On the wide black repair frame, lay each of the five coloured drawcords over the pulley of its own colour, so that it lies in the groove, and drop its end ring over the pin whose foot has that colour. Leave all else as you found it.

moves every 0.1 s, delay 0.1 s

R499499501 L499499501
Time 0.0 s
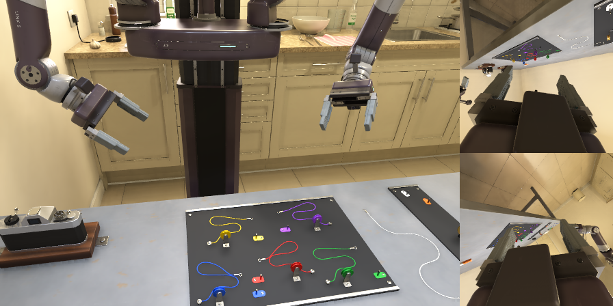C531 R446581409577564506527459587094e409477424 L570578415465554423581475446094e599478458

B504502502
B514508508
B526516516
B538523524
B546528529
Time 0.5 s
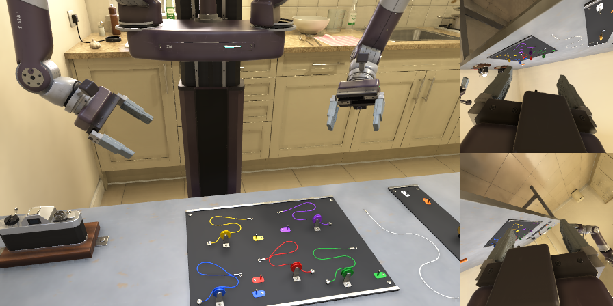C531 R453580402577564508525459588094e414477417 L576577412468554422582475449094e603478455

B550531531
R501500500 B549531530
L500499502 B544528528
B536523523
B525515516
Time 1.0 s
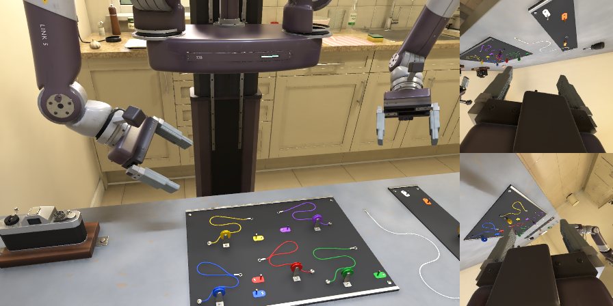C531 R480581374575564517515459590094e439477386 L602578397476554419587476458094e622478444

B512507507
hold
hold
hold
hold
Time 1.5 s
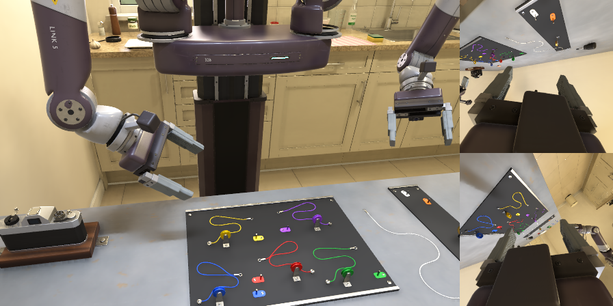C531 R484580370575564518513459590094e446477379 L606577396478554419588475460094e628478442

hold
hold
hold
hold
R498498501502502501500 L498498500499503498500
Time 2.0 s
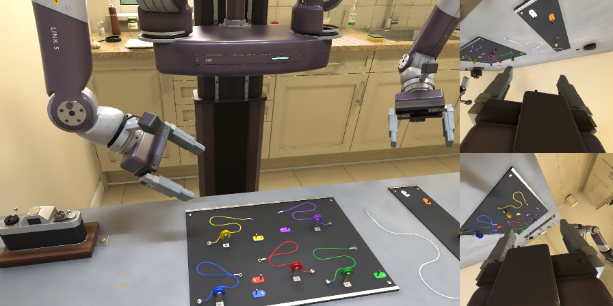C531 R485581370575564518513459590094e446477379 L606578395478554419588476460094e628478442

R498496499504505502500 L497497497499506495500
R498493498508509503500 L494495493497512490500
R496491496511513505500 L491492490496518486500
R494487495516518507500 L488489487494526481500
R493485495520523508500 L486488485491532477500
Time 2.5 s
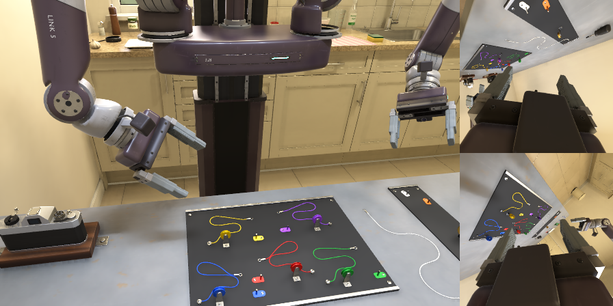C531 R484578368573567515530449580094e446474379 L604576391470555422572460444094e626476438

R493484494521525508500 L485488485490534475500
R493485494521525508500 L486488485489534475500
R493486494521526507500 L485488486488535476500
R493488495520527507500 L485489486487535477500
R492490495520527507500 L486491486486535478500
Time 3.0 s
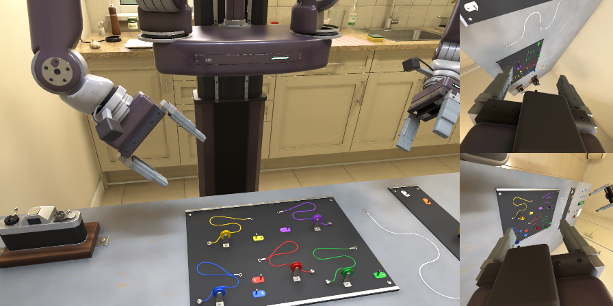C531 R480570365569572509566433533094e446464382 L596570383450559437504428430094e619468425

R492491495520527506500 L486492487485535479500
R492493495520527506500 L486494487485535479500
R492495495519528505500 L487495486484536480500
R492498495518528505500 L487497486484536481500
R492500495518528505500 L487499486483536482500
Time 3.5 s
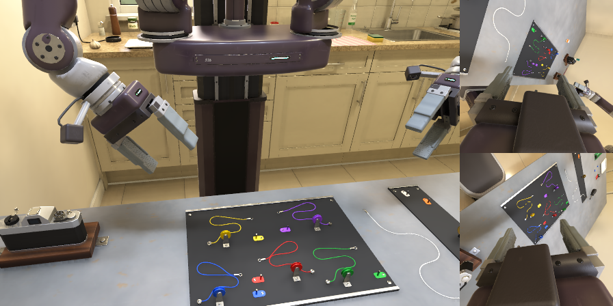C531 R476567362563578503575440472094e446457385 L590567376438566457440425472094e610463415

R491503495518529505500 L488501486482536482500
R491505496518529504500 L488503485482536483500
R491507496517529503500 L488505485483536484500
R491508496517530504500 L487507484482537484500
R491510496516530503500 L487509483482537485500
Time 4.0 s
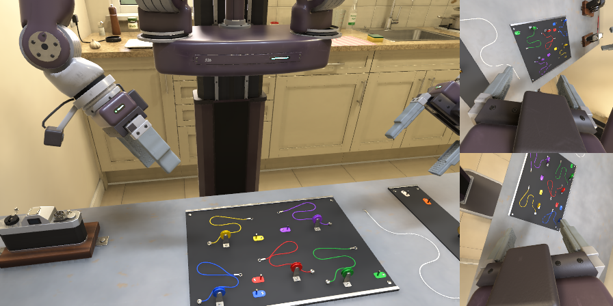C531 R472570359557582497550463421094e445456384 L584569367438575477424450542094e601463404

R491512496516530503500 L488510482482538486500
R491514497516531503500 L488511482482538487500
R491514497515530503500 L487511481482537487500
R492512498512526502500 L488510483484532489500
R494510498509521501500 L490508487488525492500
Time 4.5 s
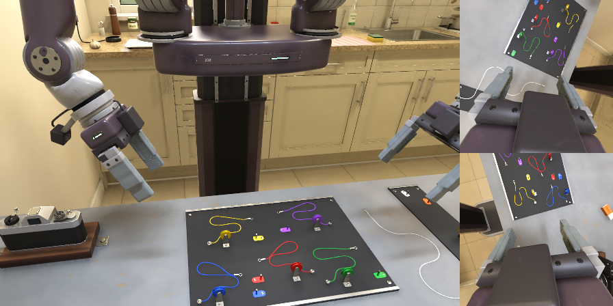C531 R467577356549587493500492400094e444459381 L577575357446584492466488593094e592467394

R496507499506514501500 L494506492492517495500
R497504500503508501500 L497503495495510497500
R499501501501504500500 L498501498
R500499501500501500500
hold
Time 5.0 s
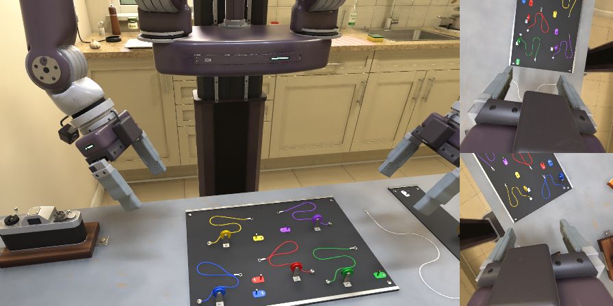C531 R466580356547588491481500402094e443461379 L574578353450587495489500599094e587469390

hold
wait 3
R500499502 L500499502
hold
hold
L500499501
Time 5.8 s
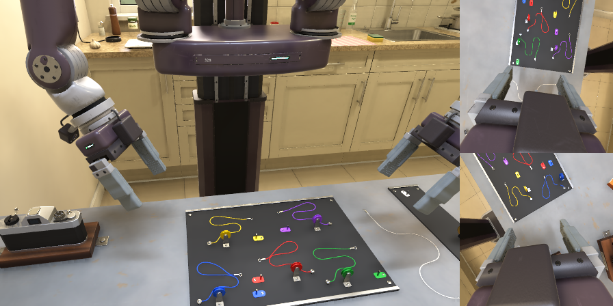C531 R466579356547588491481500402094e444461379 L575578353450587494488500599094e587469391

hold
L499500501499500500460
L494506500499500499460
L486515499500501499460
L476526497501501500460
L470534495500500500460
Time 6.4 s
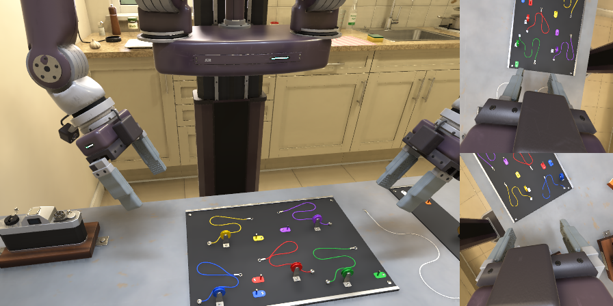C531 R466579356547588491481500402094e444461379 L571582353451587494489500599038e586471389

L468539496500500500488
L471539497
L481534498
L492526500
L499514501
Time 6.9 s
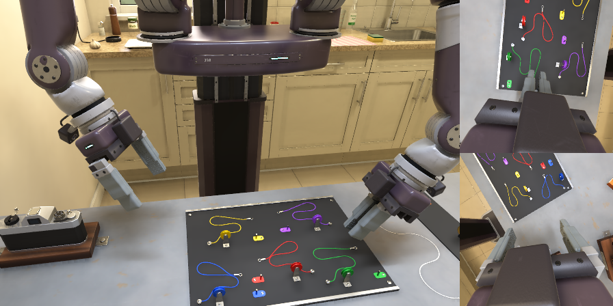C531 R466579356547588491481500402094e444461379 L557601351451587496489499599011e578487381

hold
hold
R500499501 L500499501
hold
hold
L500505501499498500500
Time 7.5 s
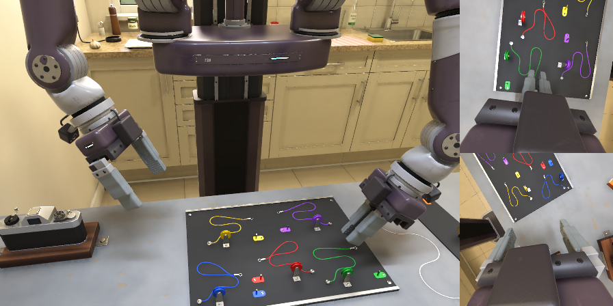C531 R466579356547588491481500402094e444461379 L557604351451587495489500599011e578490381

L499511501499497500500
L499513501500498500500
L500511500
L500507500
L500503501
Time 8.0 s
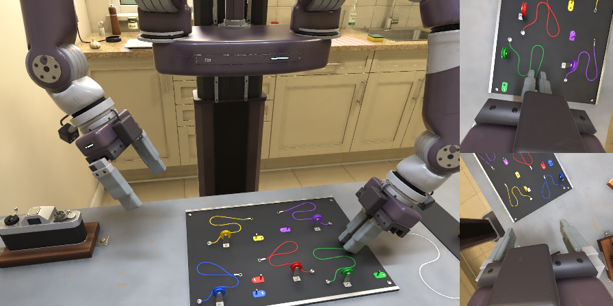C531 R466579356547588491481500402094e444461379 L557609351451587494487500599011e578495380

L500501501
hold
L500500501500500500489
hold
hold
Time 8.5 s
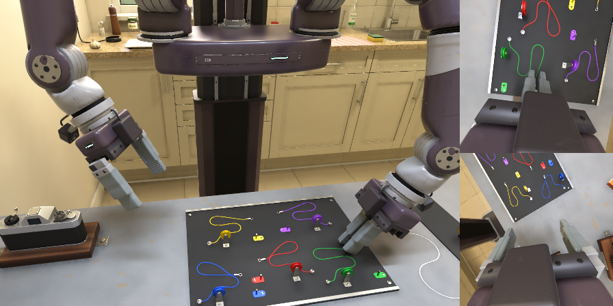C531 R466579356547588491481500402094e444461379 L557610351451587494486500599002e578495380

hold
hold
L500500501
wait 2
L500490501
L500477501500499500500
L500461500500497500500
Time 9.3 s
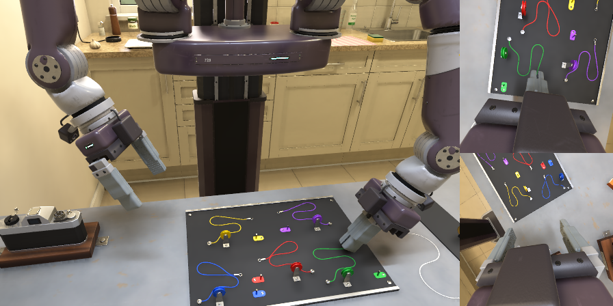C531 R466579356547588491481500402094e444461379 L557609351451587493486500599002e578494380

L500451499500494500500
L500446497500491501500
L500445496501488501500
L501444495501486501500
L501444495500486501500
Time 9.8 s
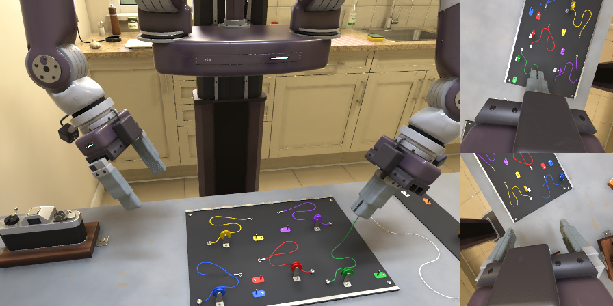C531 R466579356547588491481500402094e444461379 L557584349453587486473501596002e576472386

L500444495500486501500
L501445494501486501500
L508453487501486501500
L517464479500488501500
L530485476499490502500
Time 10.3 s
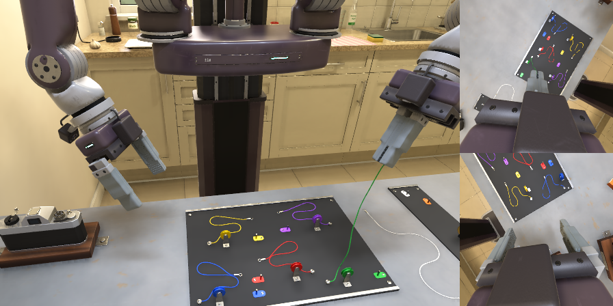C531 R466579356547588491481500402094e444461379 L559557345457587474449500586002e572450398

L540505480499492502500
L546520490499494501500
L546527502499495500500
L541533508499496499500
L532538510
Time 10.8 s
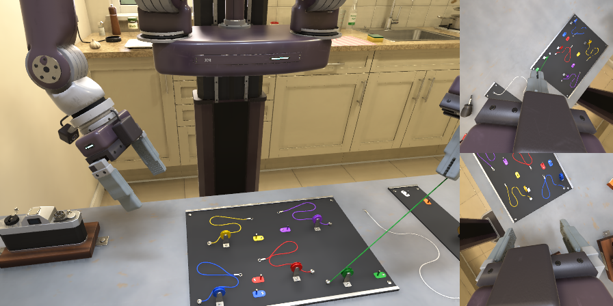C531 R466579356547588491481500402094e444461379 L579560337459585468438499578002e583457396

L514543511
L496545512
L482540514
L474534517501500498500
L468528520
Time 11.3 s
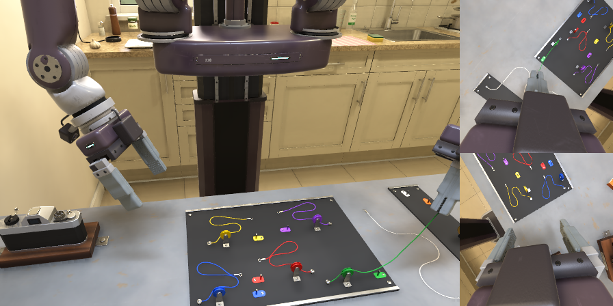C531 R466579356546588491481500402094e444461379 L583581342460586467436500577002e590471392

L467523519
L468523511
L471524498
L479523481
L488520469499500501500
